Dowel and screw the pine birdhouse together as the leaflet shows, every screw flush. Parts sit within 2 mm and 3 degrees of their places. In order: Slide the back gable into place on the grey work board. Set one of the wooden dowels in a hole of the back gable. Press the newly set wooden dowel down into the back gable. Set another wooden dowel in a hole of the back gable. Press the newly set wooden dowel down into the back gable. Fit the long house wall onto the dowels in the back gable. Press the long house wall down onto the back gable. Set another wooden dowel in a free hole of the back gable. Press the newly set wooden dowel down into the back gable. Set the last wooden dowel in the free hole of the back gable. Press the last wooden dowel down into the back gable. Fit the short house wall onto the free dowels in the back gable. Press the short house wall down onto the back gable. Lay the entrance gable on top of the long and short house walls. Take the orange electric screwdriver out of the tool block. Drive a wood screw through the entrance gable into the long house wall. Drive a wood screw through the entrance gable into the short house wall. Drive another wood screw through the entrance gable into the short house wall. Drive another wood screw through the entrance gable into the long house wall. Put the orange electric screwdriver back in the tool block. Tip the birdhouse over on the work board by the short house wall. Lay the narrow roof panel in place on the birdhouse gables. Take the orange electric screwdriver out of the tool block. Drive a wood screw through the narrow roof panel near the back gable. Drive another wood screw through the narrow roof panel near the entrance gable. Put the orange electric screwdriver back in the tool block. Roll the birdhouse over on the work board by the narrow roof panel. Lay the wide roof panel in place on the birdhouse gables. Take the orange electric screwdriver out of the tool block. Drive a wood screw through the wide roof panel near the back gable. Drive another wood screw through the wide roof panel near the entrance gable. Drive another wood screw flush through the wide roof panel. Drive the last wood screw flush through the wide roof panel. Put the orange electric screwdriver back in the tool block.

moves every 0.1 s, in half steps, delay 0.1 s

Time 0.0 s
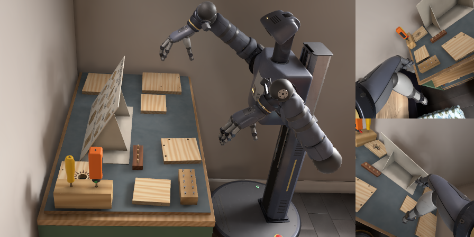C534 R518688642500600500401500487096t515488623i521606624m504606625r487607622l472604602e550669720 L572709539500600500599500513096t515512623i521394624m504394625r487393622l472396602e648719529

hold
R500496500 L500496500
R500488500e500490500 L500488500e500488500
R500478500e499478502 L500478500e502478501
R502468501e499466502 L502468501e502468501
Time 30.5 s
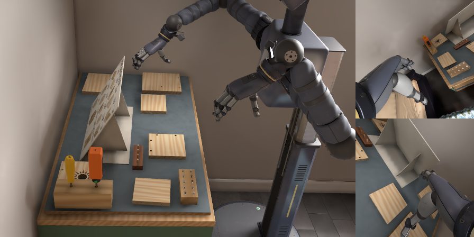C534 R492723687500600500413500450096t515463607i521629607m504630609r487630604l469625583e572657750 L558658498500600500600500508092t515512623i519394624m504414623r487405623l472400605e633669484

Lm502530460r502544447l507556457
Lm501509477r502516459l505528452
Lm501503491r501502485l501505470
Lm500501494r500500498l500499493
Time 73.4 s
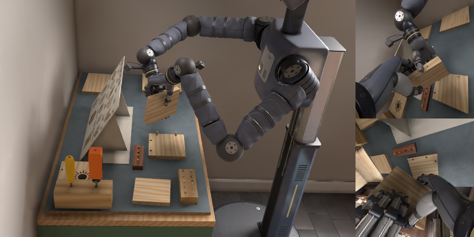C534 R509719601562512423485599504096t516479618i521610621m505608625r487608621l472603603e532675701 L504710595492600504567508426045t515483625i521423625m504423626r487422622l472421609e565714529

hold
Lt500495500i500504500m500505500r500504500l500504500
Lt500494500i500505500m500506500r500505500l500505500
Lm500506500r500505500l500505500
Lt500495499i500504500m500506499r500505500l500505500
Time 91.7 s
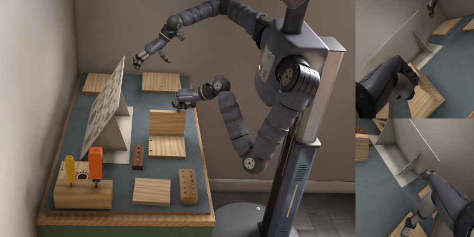C534 R493723687500600500413500450096t515464606i521629607m504630608r488631605l470624585e573666752 L523733615471595509592530475000t522456580i517452625m506456575r490460566l478462559e593741548

L498526499
L498532499
L498538499
L498542499
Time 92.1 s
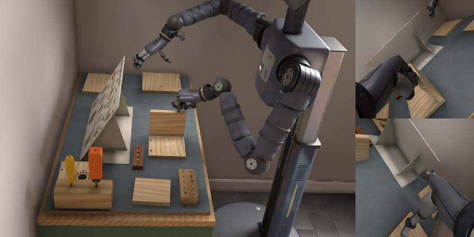C534 R493722687500600500413500450096t515464606i521629607m504630608r488631605l470624585e573665752 L524733615469595510591533475000t522456580i517452625m506456575r490460566l478462559e595742547

L497544498
L496546499
L494548498
L494550498
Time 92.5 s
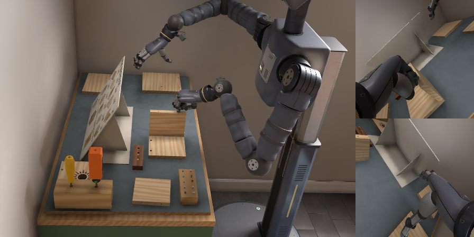C534 R494722687499600500413500450096t515464606i521629607m504630608r488631605l470624585e573666752 L524734615468594510591534476000t522456580i517451625m506456575r490460566l478462559e595742547

hold
L494552498
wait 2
Li500503499
hold
L492554497i501503499
Li501504498
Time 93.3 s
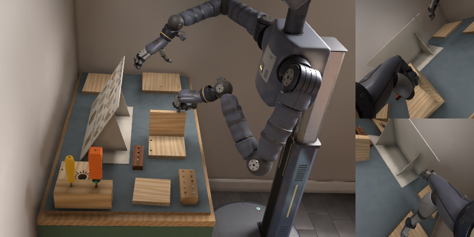C534 R494722687499600500413500450096t515464606i521629607m504630608r488631605l470624585e573666752 L524734615467594511591535476000t522456580i517450625m506456575r490460566l478462559e596742547

Li501505498
Li501505498
Li501506498
L496552499i501506498
L496538499i501507498
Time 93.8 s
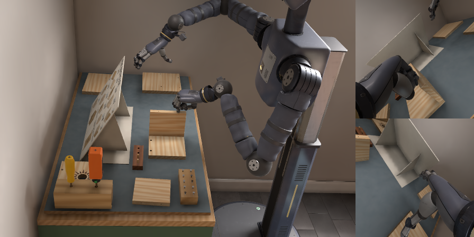C534 R494722687499600500413500450096t515464606i521629607m504630608r488631605l470624585e573666752 L524734615467594511591535476000t522456580i517451625m506456575r490460566l478462559e596742546

L494522498i501506498
L493500500
L496482499
L501466498
